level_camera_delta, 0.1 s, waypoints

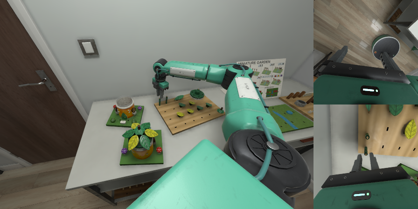R 23 488 630, 0 100 0, 62 0 -79, 24. L -584 281 -151, 0 100 0, 79 0 61, 110. Base. Head -38 42. Camera 595, 0 67 74, 100 0 0

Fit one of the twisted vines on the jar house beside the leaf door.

R499530499500500499500 L500500500 B500500500 E502500
